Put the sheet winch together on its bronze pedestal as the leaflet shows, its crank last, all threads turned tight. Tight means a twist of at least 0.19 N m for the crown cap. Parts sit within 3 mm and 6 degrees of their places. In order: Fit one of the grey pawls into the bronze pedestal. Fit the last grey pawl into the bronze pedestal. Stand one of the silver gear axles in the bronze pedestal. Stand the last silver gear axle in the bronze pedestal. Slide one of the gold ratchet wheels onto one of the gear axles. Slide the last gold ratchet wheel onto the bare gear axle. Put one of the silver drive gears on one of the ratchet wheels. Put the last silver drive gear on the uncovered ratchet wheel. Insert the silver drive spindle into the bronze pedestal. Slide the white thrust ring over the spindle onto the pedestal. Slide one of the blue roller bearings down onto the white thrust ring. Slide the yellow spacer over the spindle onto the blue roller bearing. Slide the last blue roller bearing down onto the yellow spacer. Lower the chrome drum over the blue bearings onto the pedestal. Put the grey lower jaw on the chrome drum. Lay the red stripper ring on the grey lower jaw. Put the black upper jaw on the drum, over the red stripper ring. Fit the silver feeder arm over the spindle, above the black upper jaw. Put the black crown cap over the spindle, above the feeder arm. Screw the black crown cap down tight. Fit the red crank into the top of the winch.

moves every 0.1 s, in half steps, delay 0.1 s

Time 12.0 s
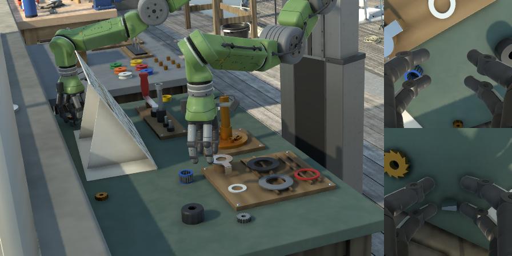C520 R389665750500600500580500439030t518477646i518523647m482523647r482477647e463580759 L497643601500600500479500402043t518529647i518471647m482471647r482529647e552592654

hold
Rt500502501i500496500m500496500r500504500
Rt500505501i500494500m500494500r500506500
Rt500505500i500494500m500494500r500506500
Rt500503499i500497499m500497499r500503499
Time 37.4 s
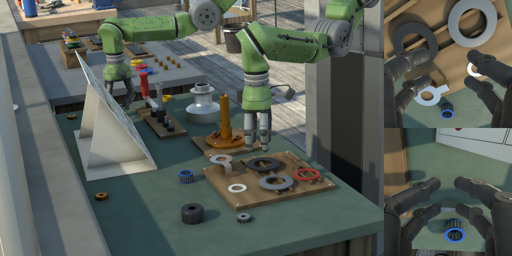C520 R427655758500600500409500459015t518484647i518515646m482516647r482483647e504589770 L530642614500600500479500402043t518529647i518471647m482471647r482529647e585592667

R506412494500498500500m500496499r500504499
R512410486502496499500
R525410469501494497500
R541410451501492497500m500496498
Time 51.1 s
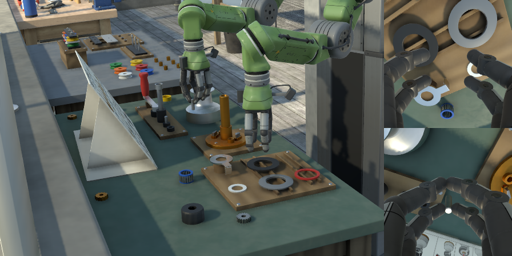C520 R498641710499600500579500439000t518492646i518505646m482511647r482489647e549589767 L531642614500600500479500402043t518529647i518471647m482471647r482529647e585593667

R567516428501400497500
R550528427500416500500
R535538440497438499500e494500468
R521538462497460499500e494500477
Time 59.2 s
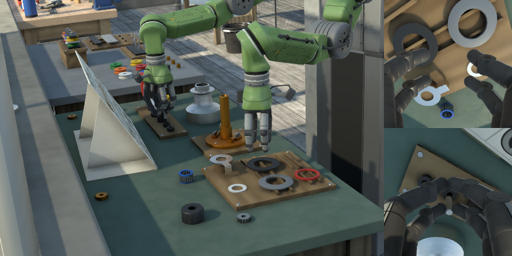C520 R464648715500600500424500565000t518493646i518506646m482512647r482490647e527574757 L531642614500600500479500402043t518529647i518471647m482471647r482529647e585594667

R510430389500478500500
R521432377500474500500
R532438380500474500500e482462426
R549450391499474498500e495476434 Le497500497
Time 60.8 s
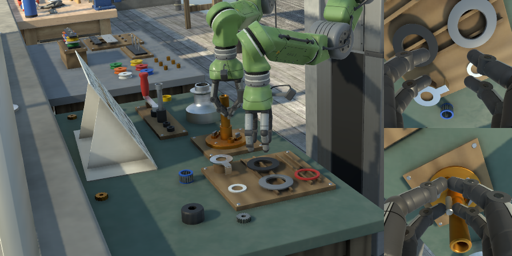C520 R515642668500600500400500510000t518493646i518506646m482512647r482490647e544576739 L531643613500600500479500402043t518529647i518471647m482471647r482529647e585594667

R501546502
R501530504
R501516504
R501506502
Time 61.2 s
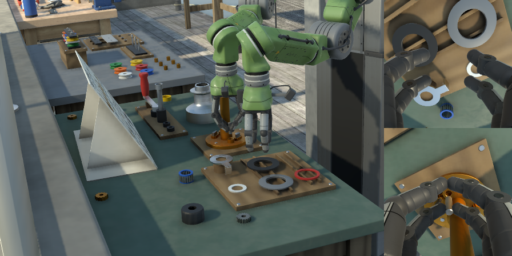C520 R515651667500600500400500510000t518493646i518506646m482512647r482490647e544579739 L531643613500600500479500402043t518529647i518471647m482471647r482529647e585594667

hold
hold
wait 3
R499498504
hold
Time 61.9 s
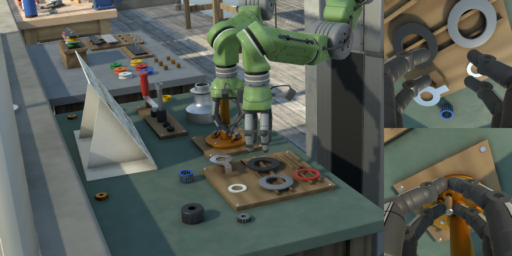C520 R515652667500600500400500510000t518493646i518506646m482512647r482490647e544579739 L531643613500600500479500402043t518529647i518471647m482471647r482529647e585594667

hold
hold
R501502502
R501506502
R501512504
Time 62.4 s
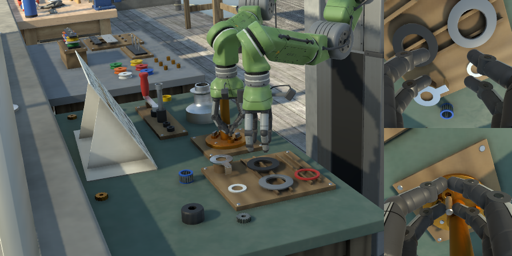C520 R515652668500600500400500510000t518493646i518506646m482512647r482490647e544579739 L531643613500600500479500402043t518529647i518471647m482471647r482529647e585594667

R501514504
R503516501
R503514501
R501510504
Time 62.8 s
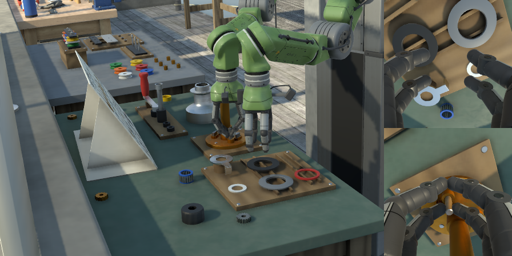C520 R515655667500600500401500510000t518493646i518506646m482512647r482490647e543580738 L531643613500600500479500402043t518529647i518471647m482471647r482529647e585594667

hold
hold
hold
hold
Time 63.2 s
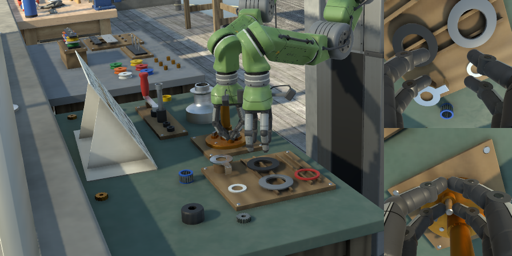C520 R515656668500600500400500510000t518493646i518506646m482512647r482490647e544581739 L531643613500600500479500402043t518529647i518471647m482471647r482529647e585594667

Rt500499500i500500499m500495498r500504498
R501498502t500494500i500506500m500501499r500498498
Rt500491501i500509501m500504500r500494499
Ri500509502m500505500r500494500
Ri500506501
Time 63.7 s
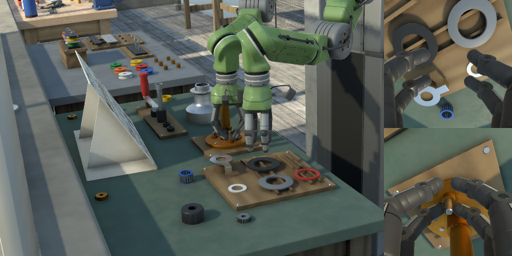C520 R515656668500600500400500510013t518485647i518514646m482515647r482485646e543581739 L531643613500600500479500402043t518529647i518471647m482471647r482529647e585594667

Rm500502500
Rt500499500i500501500
hold
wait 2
R501492502
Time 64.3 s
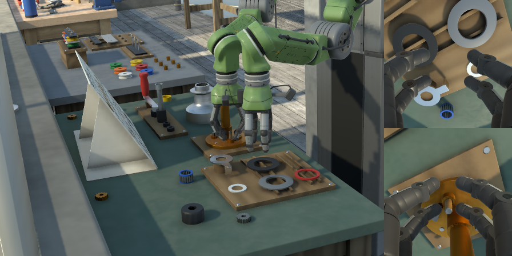C520 R515656668500600500400500510017t518483647i518517647m482517647r482483647e543581739 L531643613500600500479500402043t518529647i518471647m482471647r482529647e585594667

R501482502
R501468504
R501454504
R501438504
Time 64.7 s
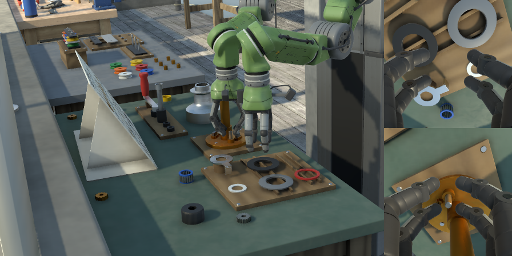C520 R515650668500600500400500510017t518483647i518517647m482517647r482483647e544579739 L531643613500600500479500402043t518529647i518471647m482471647r482529647e585594667

R499426503t500498500i500502500m500502500r500498500
R497422505500502500500t500492500i500508500m500508500r500492500
R494420506500504500500t500488500i500513500m500512500r500487500
R483422518502514499500t500490500
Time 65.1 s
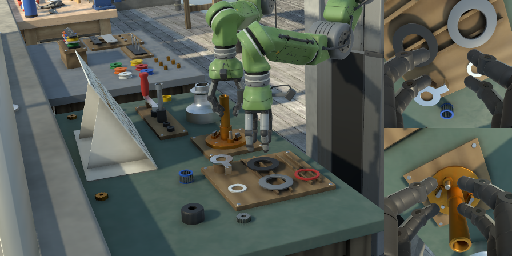C520 R514634668500600499401500511032t518476647i518523647m482523647r482477647e544573740 L531643613500600500479500402043t518529647i518471647m482471647r482529647e585594667

R466426530502528499500
R442438546500544500500
R424454563500558500500
R410470573502570499500
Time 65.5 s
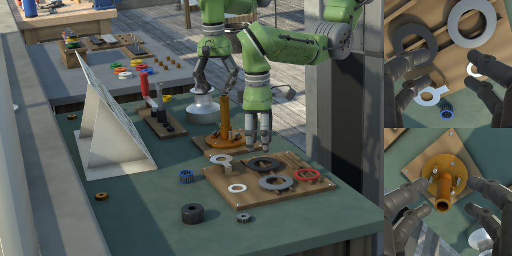C520 R503622677500600499408500539043t518471647i518530647m482529647r482470647e541569745 L531643613500600500479500402043t518529647i518471647m482471647r482529647e585594667

R406482579502576499500
R405494584502576499500
R407498583500576500500
R410500584500578500500
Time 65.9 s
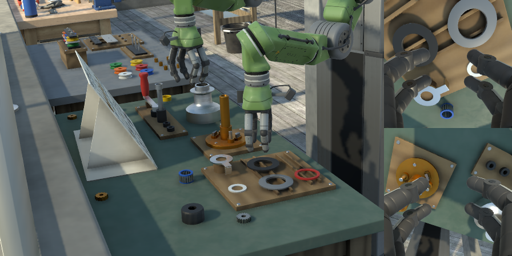C520 R484619693501600499442501582043t518471647i518530647m482529647r482470647e535570751 L531643613500600500479500402043t518529647i518471647m482471647r482529647e585594667

R412500586503578501500
R413498589503576501500e465498522
R417498593501576502500
R422500595501576502500
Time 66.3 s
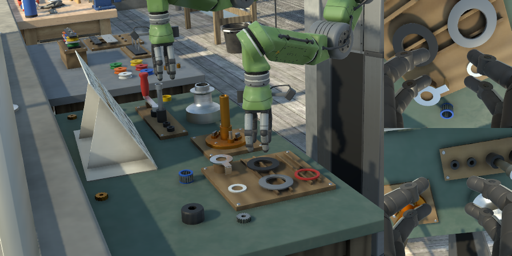C520 R466619712500600499494501600043t518471647i518530647m482529647r482470647e528571757 L531643613500600500479500402043t518529647i518471647m482471647r482529647e585594667

R422500597502576499500
R427498598502576499500
R429500599501576502500
R432510602501576502500
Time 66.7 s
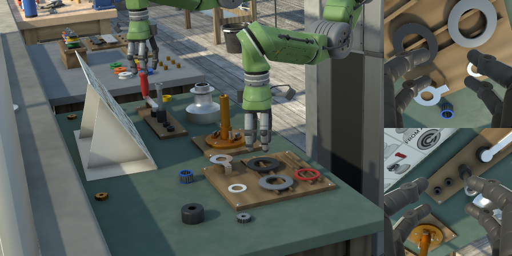C520 R450620732501600499548501588043t518471647i518530647m482529647r482470647e520572762 L531643614500600500479500402043t518529647i518471647m482471647r482529647e585594667

R435520603503576501500
R438534607502576499500
R438546607501576502500
R441560608501576502500
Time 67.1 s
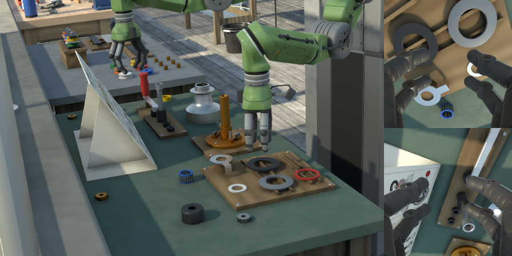C520 R437627754501600499587500549044t518471647i518530647m482529647r482470647e511575770 L531642614500600500479500402043t518529647i518471647m482471647r482529647e585594667

R444566605501572502500
R455562593501564502500
R464550575501552502500
R476534550503536501500
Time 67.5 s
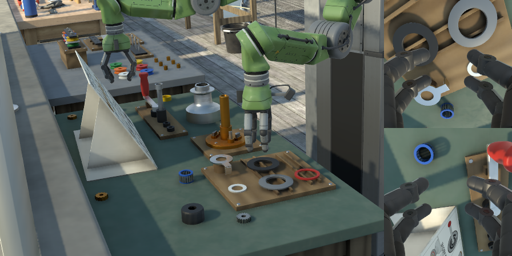C520 R426640774501600499600499504044t518471647i518530647m482529647r482470647e503578777 L530642614500600500479500402043t518529647i518471647m482471647r482529647e585594667

R486518528501520502500
R496508512501508502500
R501502502501502502500
R504498499
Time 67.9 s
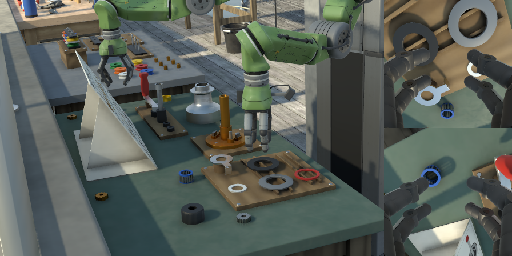C520 R424642778501600499600499494044t518471647i518530647m482529647r482470647e501577779 L530642614500600500479500402043t518529647i518471647m482471647r482529647e585594667

hold
hold
B506498500
B516494500
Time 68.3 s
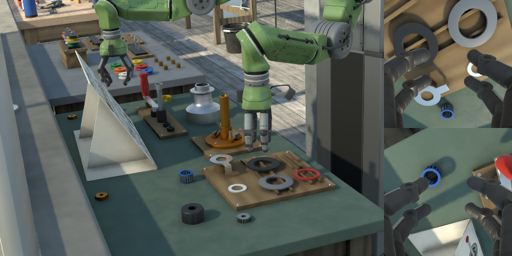C520 R424642778500600499600500494044t518471647i518530647m482529647r482470647e501578779 L530642614500600500479500402043t518529647i518471647m482471647r482529647e585594666

B527490500
B536487500
B543484500
B547482500
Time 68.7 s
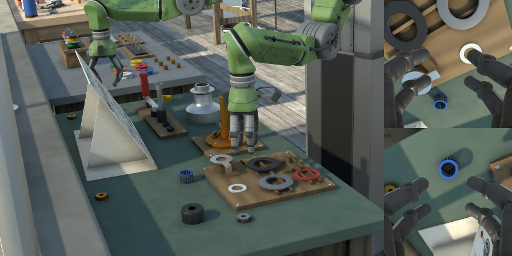C520 R410642773500600500600500494044t518471647i518530647m482529647r482470647e487577774 L516642609500600500479500402043t518529647i518471647m482471647r482529647e570593662

B546483500
B542485499
B536487499
B527490500
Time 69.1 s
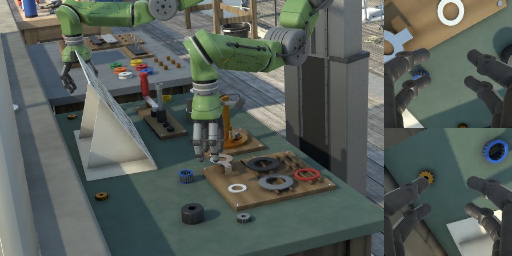C520 R391643768501600500600499494044t518471647i518530647m482529647r482470647e469578769 L497643603500600500479500402043t518529647i518471647m482471647r482529647e552594656

B516494500
hold
hold
hold
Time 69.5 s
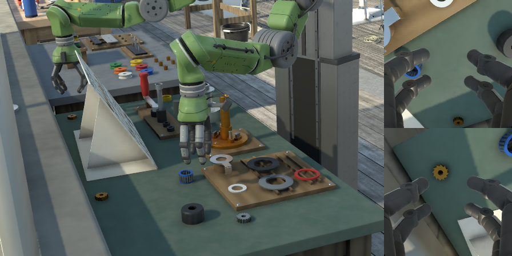C520 R387643767500600500600500494044t518471647i518530647m482529647r482470647e465578767 L493643602500600500479500402043t518529647i518471647m482471647r482529647e548594655

hold
hold
hold
R498510501500506500500
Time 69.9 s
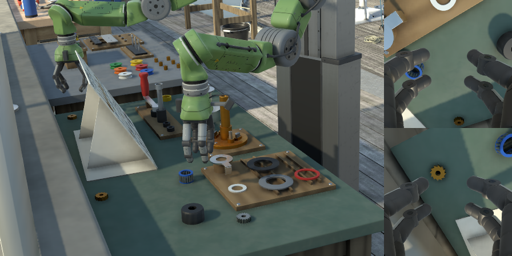C520 R387642767500600500600500494044t518471647i518530647m482529647r482470647e465577767 L493643602500600500479500402043t518529647i518471647m482471647r482529647e548593655

R499518504500516500500
R499536509500532500500
R496552512501544502500
R494562513501550502500 L504498501
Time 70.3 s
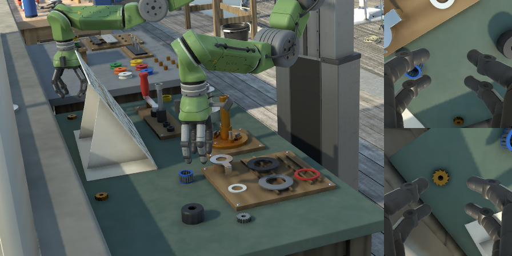C520 R386650768501600500597499474044t518471647i518530647m482529647r482470647e463579768 L493642602500600500479500402043t518529647i518471647m482471647r482529647e548594655

R491562511501548502500
R494548508500536500500
R497528505500524500500
R501510504501512502500
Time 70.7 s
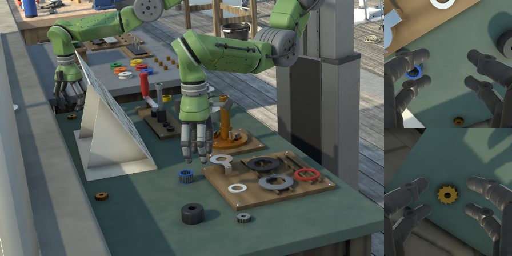C520 R384661770501600500586499449044t518471647i518530647m482529647r482470647e459578769 L493643602500600500479500402043t518529647i518471647m482471647r482529647e548594655

hold
hold
hold
hold
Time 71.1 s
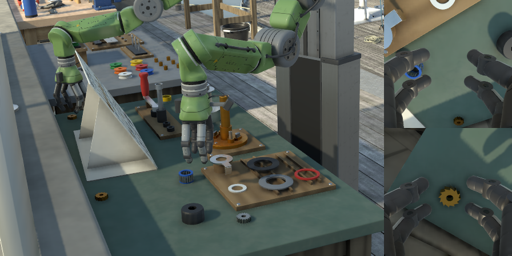C520 R384661770500600500585500448044t518471647i518530647m482529647r482470647e459578769 L494642602500600500479500402043t518529647i518471647m482471647r482529647e548594655

hold
R504498499
R505498496
hold
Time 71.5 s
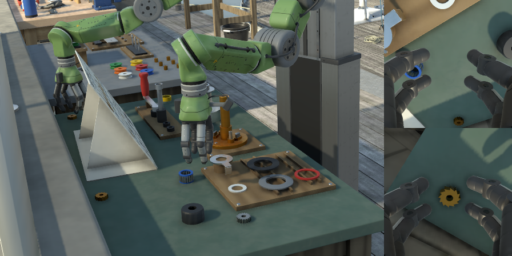C520 R384661770500600500585500448044t518471647i518530647m482529647r482470647e459578769 L493642602500600500479500402043t518529647i518471647m482471647r482529647e548594655

hold
hold
R505504503
R508510506
R508516504
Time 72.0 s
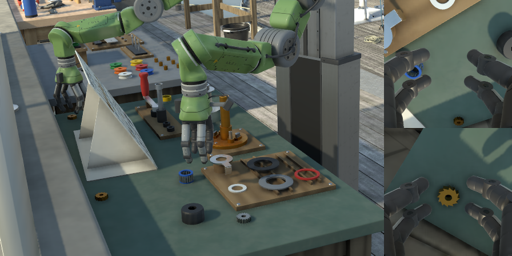C520 R385662770500600500585500448044t518471647i518530647m482529647r482470647e460579769 L493642602500600500479500402043t518529647i518471647m482471647r482529647e548594655

R505518503
R502518499
R502514499
hold
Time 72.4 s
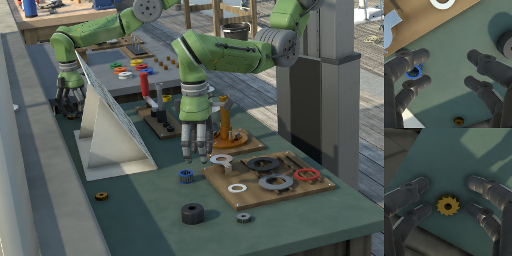C520 R385666770500600500585500448044t518471647i518530647m482529647r482470647e458578769 L493642602500600500479500402043t518529647i518471647m482471647r482529647e548594655

R504502501
Rt500503500i500497500m500497500r500503500
Rt500505500i500495500m500495500r500505500
Rt500505500m500495500
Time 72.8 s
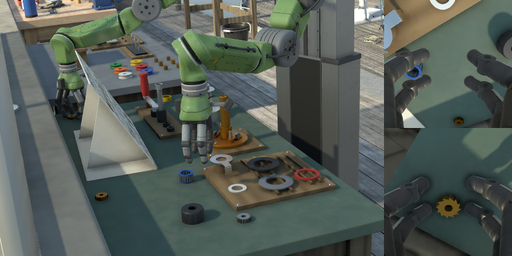C520 R385666770500600500585500448041t518472647i518529647m482528647r482471647e458578769 L494642602500600500479500402043t518529647i518471647m482471647r482529647e548594655

Rt500505500i500495500m500495500r500505500
Rt500504500i500495500m500495500r500505500
Rt500501500i500498500m500499500r500501500
Rt500505498i500493498m500493498r500507498
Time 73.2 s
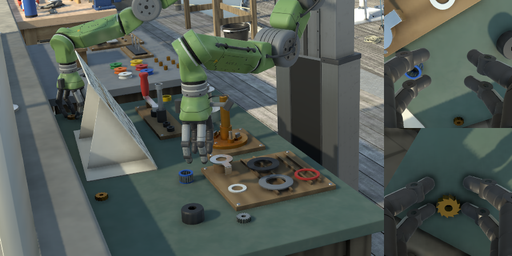C520 R385667770500600500585500448030t518478647i518524647m482523647r482477647e458578769 L493642602500600500479500402043t518529647i518471647m482471647r482529647e548594655

Rt500508497i500488496m500488496r500512496
Rt500509497i500487496m500486496r500514496
hold
Rt500494503i500507503m500499501r500500501
